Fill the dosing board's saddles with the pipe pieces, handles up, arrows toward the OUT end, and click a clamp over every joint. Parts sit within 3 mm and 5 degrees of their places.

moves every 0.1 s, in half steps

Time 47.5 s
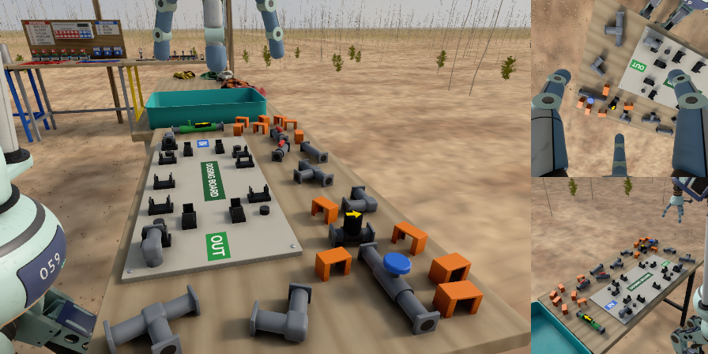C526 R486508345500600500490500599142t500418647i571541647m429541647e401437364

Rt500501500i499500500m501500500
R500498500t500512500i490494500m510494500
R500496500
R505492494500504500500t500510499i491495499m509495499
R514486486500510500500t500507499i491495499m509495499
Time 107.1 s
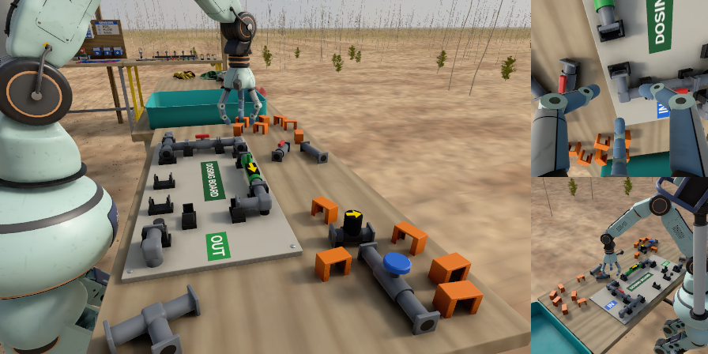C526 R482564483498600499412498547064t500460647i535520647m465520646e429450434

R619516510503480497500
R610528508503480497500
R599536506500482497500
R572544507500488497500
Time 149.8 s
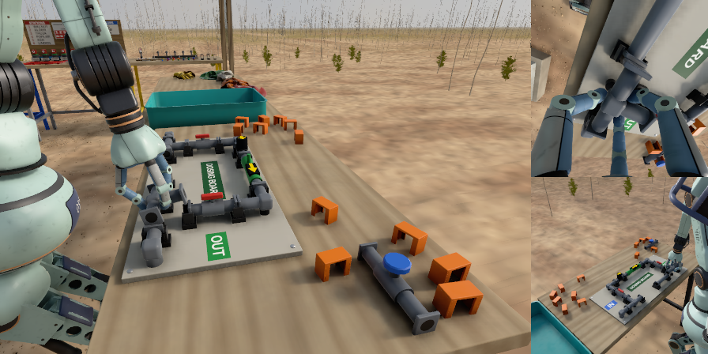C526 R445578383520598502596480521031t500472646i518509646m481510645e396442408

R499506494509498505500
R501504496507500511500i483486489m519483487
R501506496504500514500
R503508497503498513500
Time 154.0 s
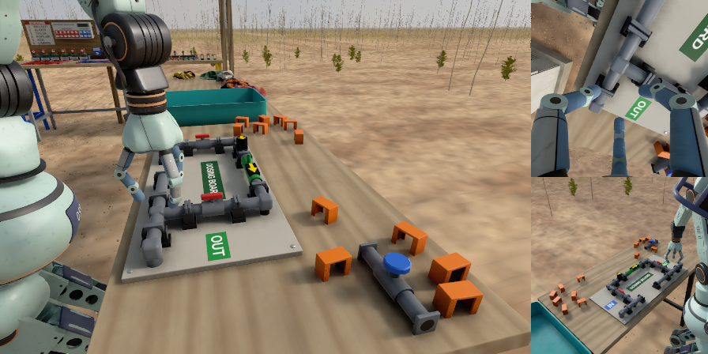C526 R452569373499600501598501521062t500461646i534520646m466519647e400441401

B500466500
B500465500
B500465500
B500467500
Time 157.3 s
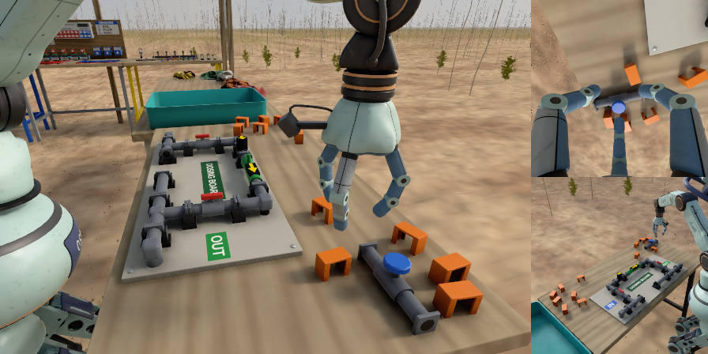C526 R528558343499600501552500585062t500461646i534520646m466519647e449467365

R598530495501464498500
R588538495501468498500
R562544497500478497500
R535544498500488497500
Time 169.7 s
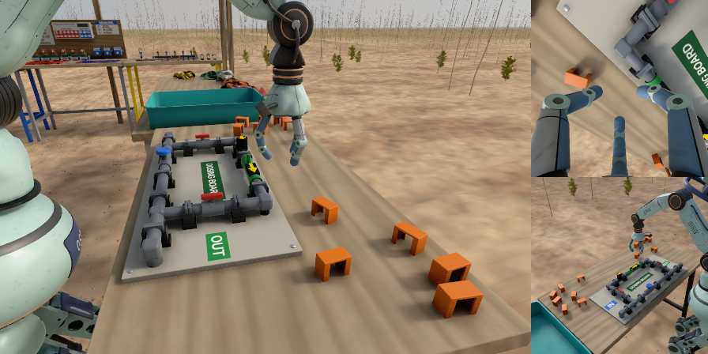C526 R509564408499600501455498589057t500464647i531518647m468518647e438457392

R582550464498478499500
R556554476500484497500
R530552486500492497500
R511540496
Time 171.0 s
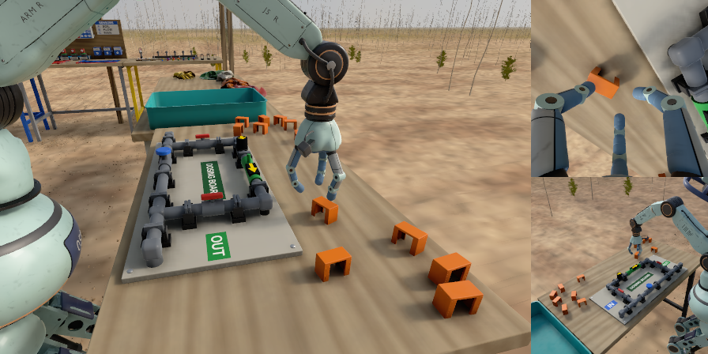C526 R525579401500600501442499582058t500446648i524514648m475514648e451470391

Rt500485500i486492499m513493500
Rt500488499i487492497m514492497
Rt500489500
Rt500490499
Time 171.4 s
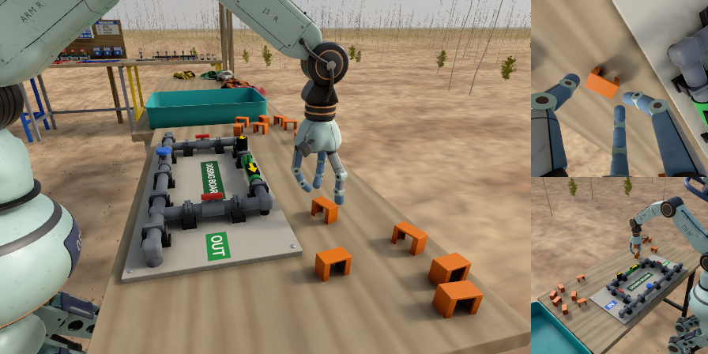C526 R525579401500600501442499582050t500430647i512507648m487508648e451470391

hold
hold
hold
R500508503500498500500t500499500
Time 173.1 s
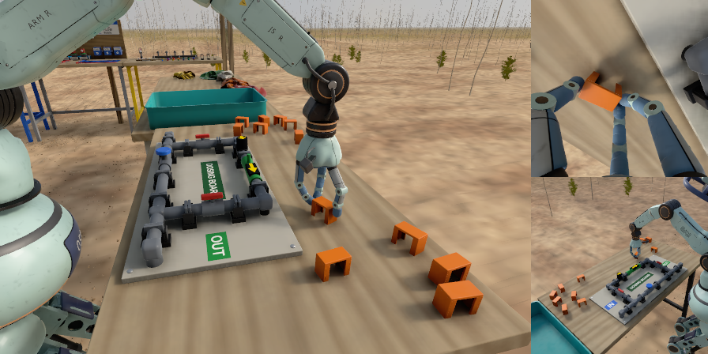C526 R525587400499600500442499581037t500437647i507504647m493504647e454475391

Rt500510500
Rt500512500i490494494m510494494
Rt500528497i473484476m527484477
Rt500543490i461477455m539477456
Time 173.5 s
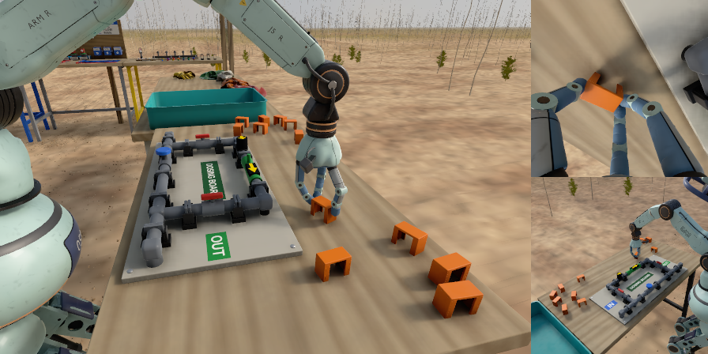C526 R525587400499600500442499581031t500442647i505503647m495503647e454475391

Rt500547487i460476450m540476450
Rt500548487i460476451m541476451
R500498500t500547487
R500494500
R497482500
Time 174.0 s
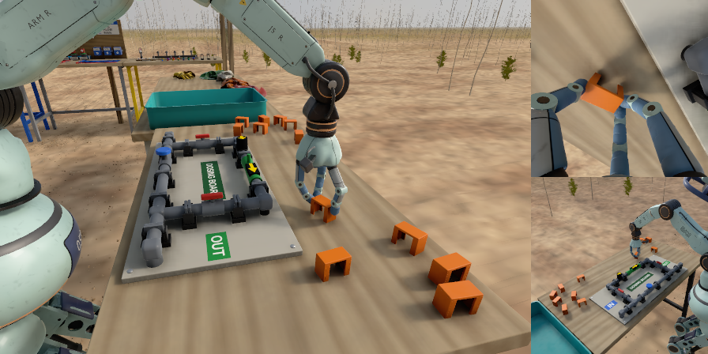C526 R525587400499600500442499581029t500444646i504504646m495504646e454475391

R496468499
R484448497500502500500
R465428495500506500500
R441422493500510500500
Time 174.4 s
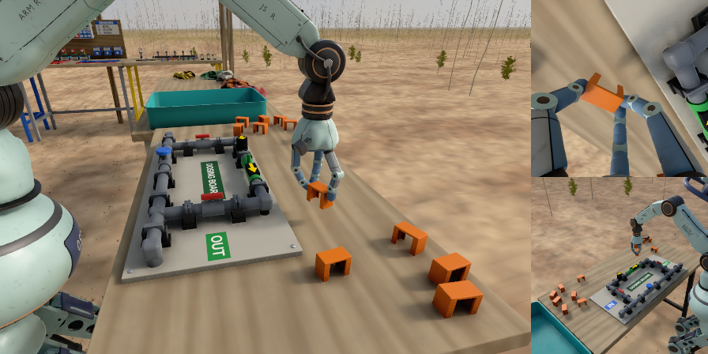C526 R522576400499600500443499582029t500444646i504504646m495504646e448467391

R417428491500514500500
R402442489502516501500
R394454487502518501500
R388468485499518502500
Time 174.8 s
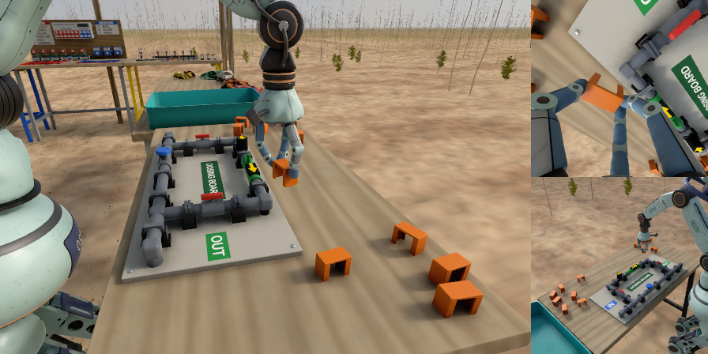C526 R501563398500600501453499588029t500444646i504504646m495504646e430450389

R384478487499518502500
R384490487500518503500
R382500486500520503500
R385510485499520502500
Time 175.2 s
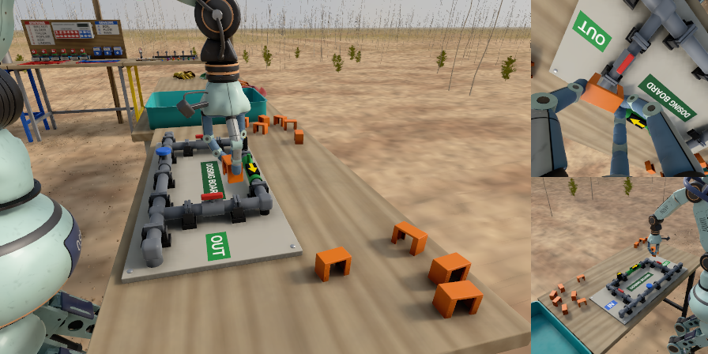C526 R476560395500600501466499594029t500444646i504504646m495504646e411439387

R395522489500518500500
R417534491502514501500
R445542494500508503500
R473542495499504502500
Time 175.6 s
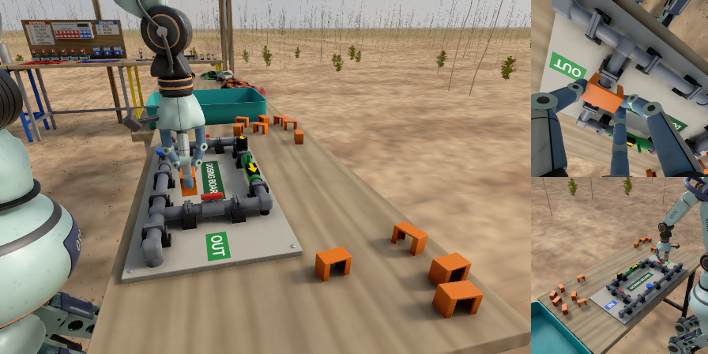C526 R458567393500600501476499597029t500444646i504504646m495504646e403437386

R491532498
R497520500
hold
hold
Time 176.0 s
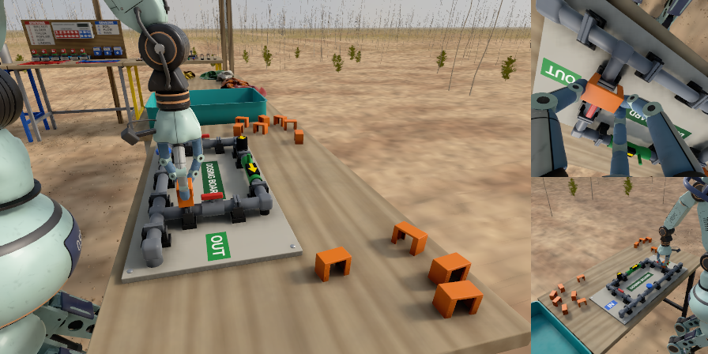C526 R456572393500600501477499597029t500444646i504504646m495504646e406438386

hold
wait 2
R501504498
R503508497500502500500
R501514498
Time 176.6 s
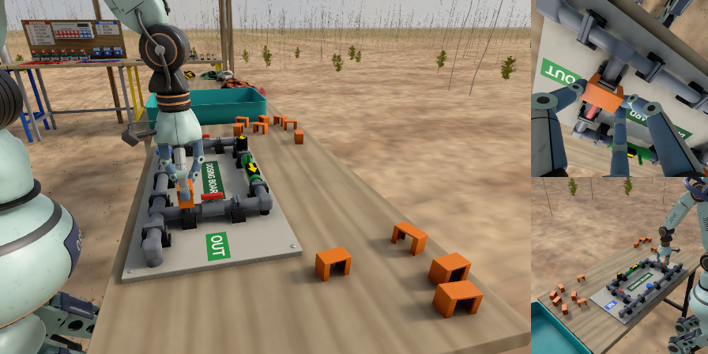C526 R457572392500600501477499597029t500444646i504504646m495504646e407438386

R500518500
R500522500
R500526500
R500532500
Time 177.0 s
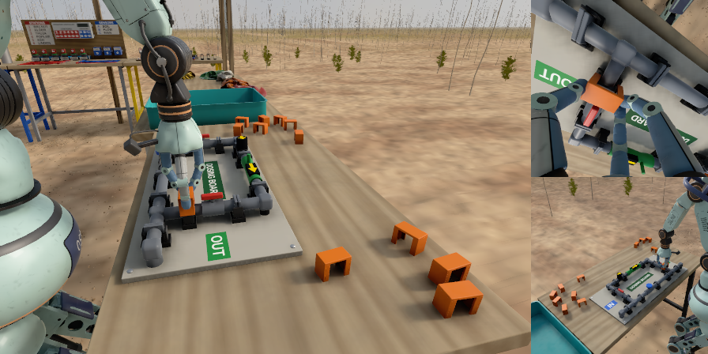C526 R457577392500600501478499598029t500444646i504504646m495504646e412440387

R500536500
R500536500
R500534500
R499534502
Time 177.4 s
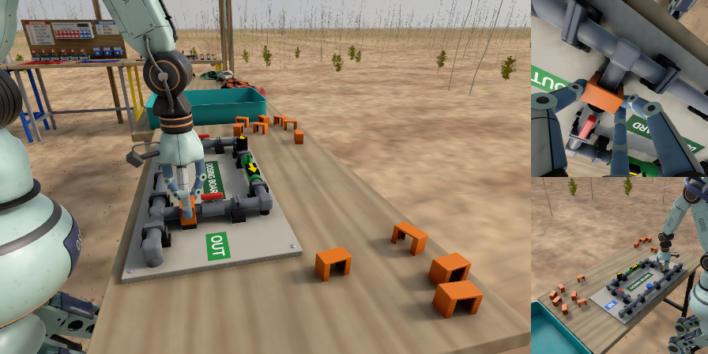C526 R457582392501600500478500598029t500444646i504504646m495504646e417442388

R499534502i460475452m540476452
R500520500
R500506500t500546488
R499504502
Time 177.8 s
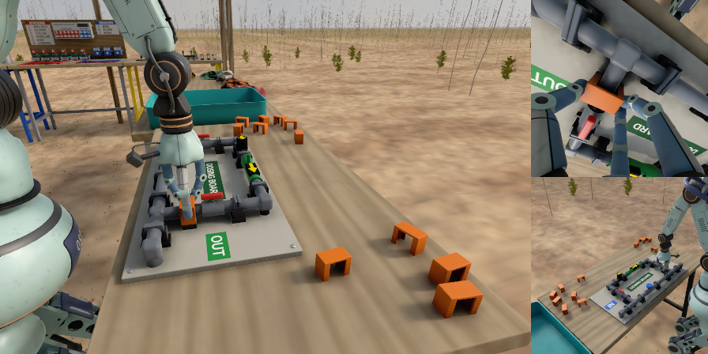C526 R457582392501600499478501598029t500444645i504504646m495504646e416442388

hold
hold
Rt500502502i487491490m513491490
Rt500485500i504501500m496501500
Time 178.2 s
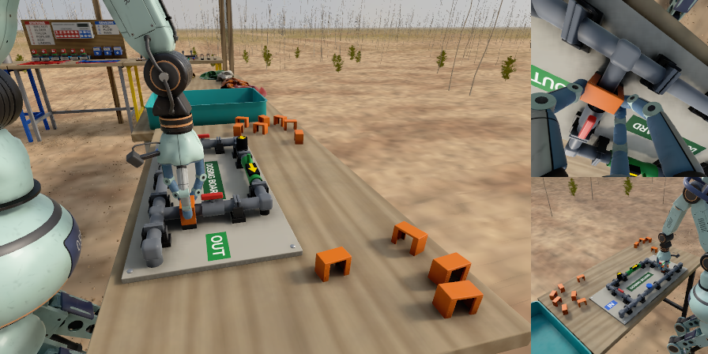C526 R457582392501600499478501598030t500443646i504504646m495504646e416442388

Rt500483499
R501506498t500480497
Rt500489499
Rt500494501i502500501m499500501
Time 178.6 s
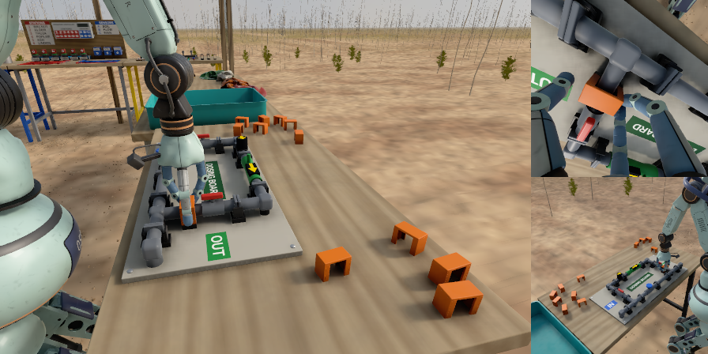C526 R457583392500600500478500598049t500422644i508506646m492506646e417442388

Rt500497501i503499501m498499501
Rt500499501i504498502
Rm500499500
Ri502498501
Rt500501500i499498499m501498499
Ri497498497
Ri496498496m502498499
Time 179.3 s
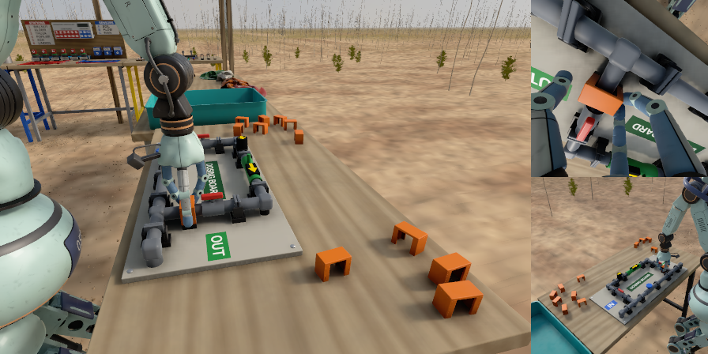C526 R457583392500600501478499598050t500421646i509505647m491505647e417442388

R499496502i495498496
R499490504
R499474504i497499499
R500456500i500501501m500501500
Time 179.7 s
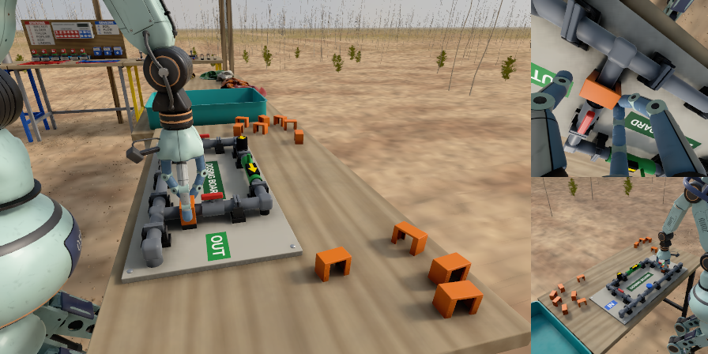C526 R457579393500600501478499598047t500421646i506503644m492503646e414441388

R501440498i501501502
R505434497499504502500t500500501i502501502
R526442488499514502500m500501500
R548452477500524500500
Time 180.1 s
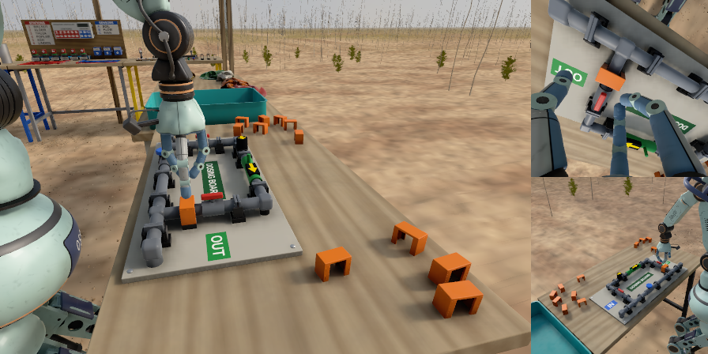C526 R460566391500600500485500599049t500421646i508505647m492505646e404437386

R571462465500538500500t500501500
R584472458500546500500
R592482454500548500500
R595488454500550500500
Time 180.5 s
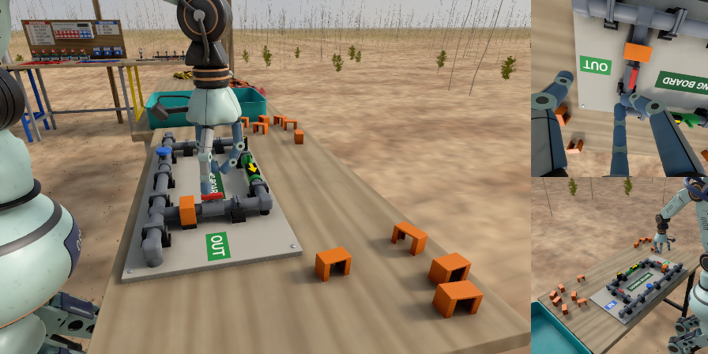C526 R479560382500600501519499598049t500422646i508505647m492505646e411439384

R594492456500552500500
R592496454500552500500
R594502453500550500500
R595506454498550499500
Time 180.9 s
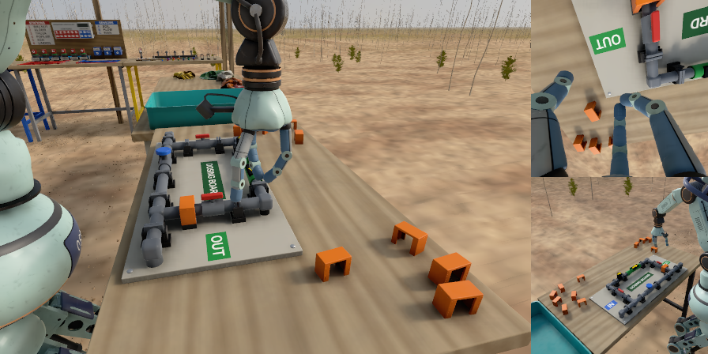C526 R499560372499600501555500584049t500422646i508505647m492505646e426447380

R594512456498550499500
R591516456500550500500
R592522454501550498500
R591528456500548497500
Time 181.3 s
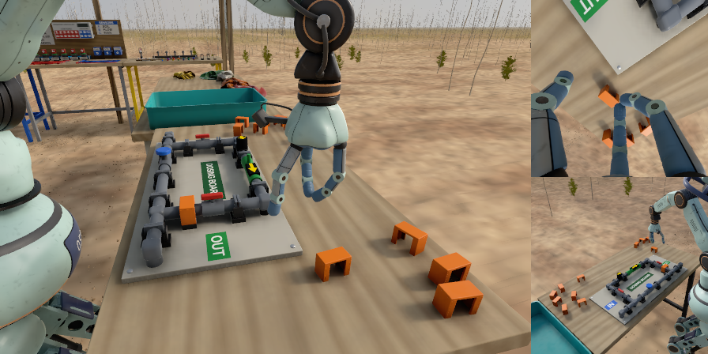C526 R519564362499600501582500558049t500422646i508505647m492505646e442458375

R584538458498544499500
R575548463498540499500
R552552475500528497500
R529552487500516497500
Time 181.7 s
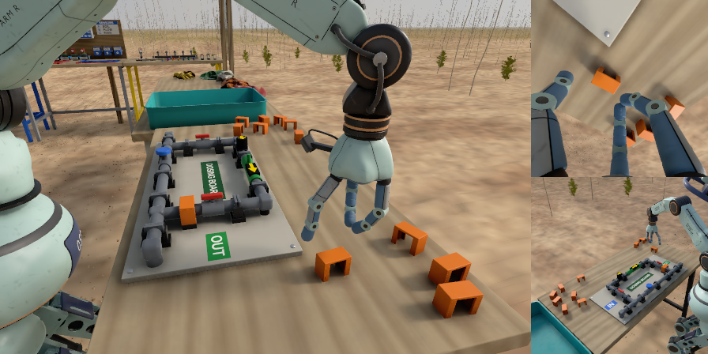C526 R533574355499600501594501535049t500422646i508505647m492505646e455474370

R511538496
R503526500
R500514500
hold
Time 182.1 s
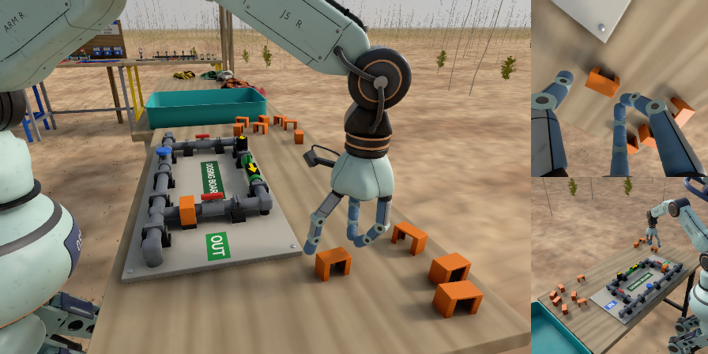C526 R534579354500600501594500534049t500422646i508505647m492505646e457478369

hold
hold
R500512503500498500500
R500524503500496500500
R502532501500496500500
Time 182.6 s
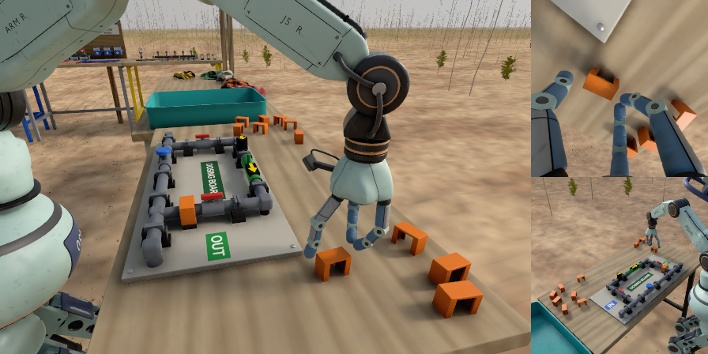C526 R534581355500600501594500535049t500422646i508505647m492505646e458479369

R500534500500496500500
R496530499
R493522499
R496512499
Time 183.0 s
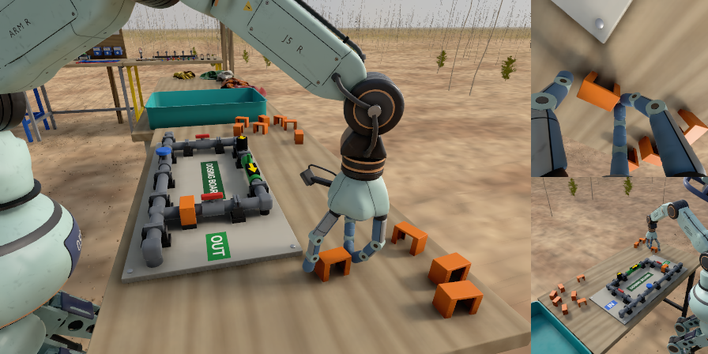C526 R533588355500600501593500537049t500422646i508505647m492505646e459481369

R498504499
hold
hold
Rt500509501i496498500m504497500
Rt500517500
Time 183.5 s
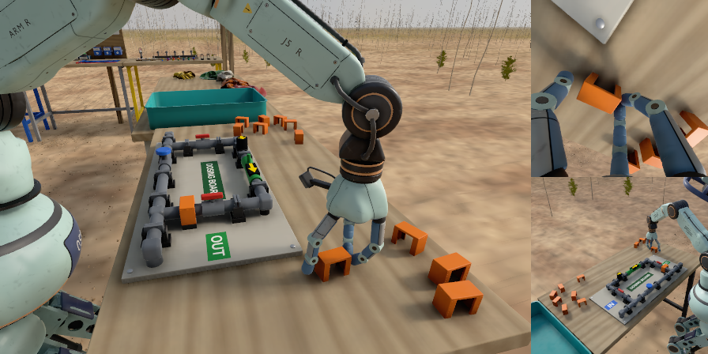C526 R533589355500600501593500537049t500422646i508505647m492505646e459481369

Rt500516500i496498500m504497500
Rt500513499
R500496500t500510500
R500490500t500512500i488494493m512494493
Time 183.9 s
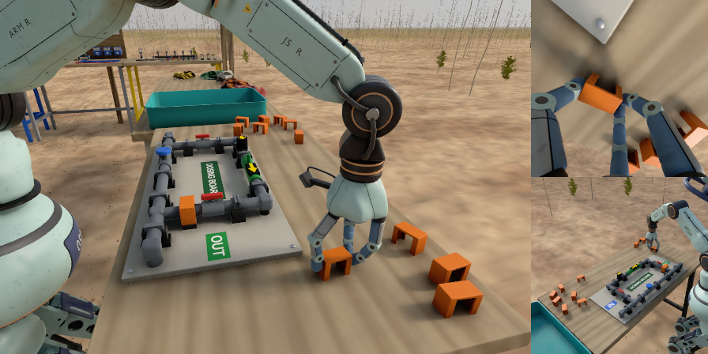C526 R533588355500600501593500537034t500440646i507504648m493504648e459481369

R497472500t500528497i471483476m529483476
R489452501t500543490i460476455m540476455
R466430506500502500500t500547487i458476449m541476449
R440416510500504500500t500548487i458475449m542475449
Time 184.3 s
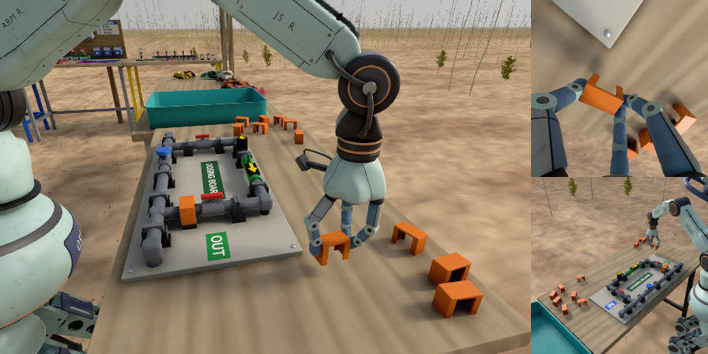C526 R531581355500600501593500536030t500443646i505503647m496503647e455474370

R414418517500504500500t500547487
R393432520500506500500
R380448523500506503500
R376462522500506503500
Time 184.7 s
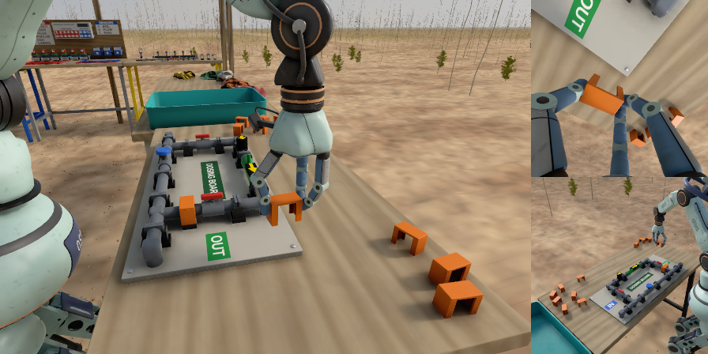C526 R508563359501600501595499532029t500444646i505504647m496504647e436453374

R372474523500506503500
R369484524500508503500
R369494524500508503500
R372504523500506503500
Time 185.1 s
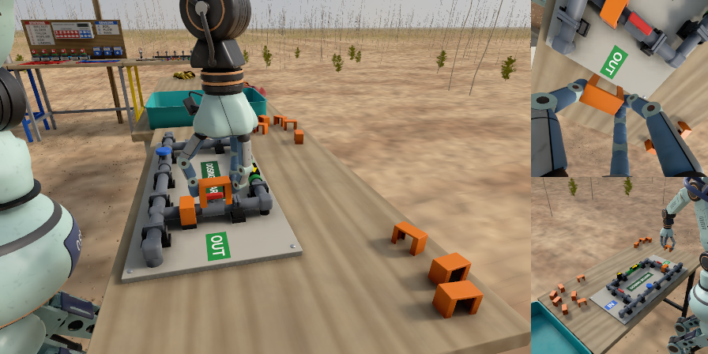C526 R480559364501600501596499527029t500444646i505504647m496504647e414440379

R377518523500506503500
R387532521500506503500
R418542515
R450546508502502501500
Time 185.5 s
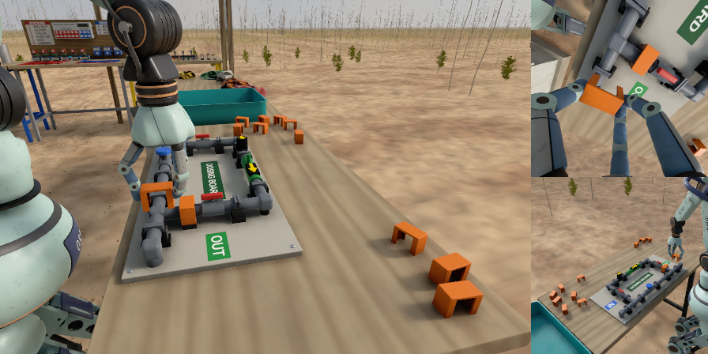C526 R457565369500600501597500524029t500444646i505504647m496504647e402436382

R478538505
R493526502
R500514500499500502500
hold
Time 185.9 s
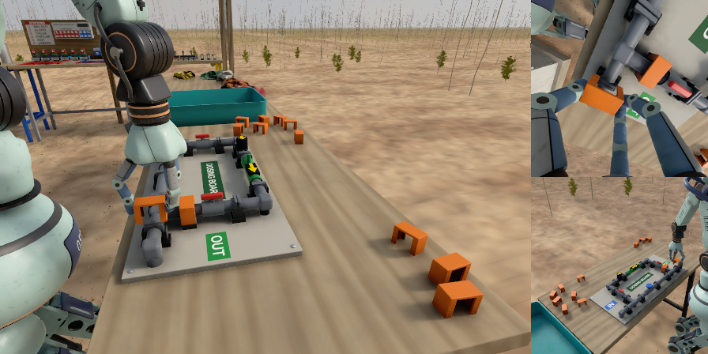C526 R454572369500600501597500523029t500444646i505504647m496504647e406437381

R500500500
hold
hold
R500506500
R497514500501502498500
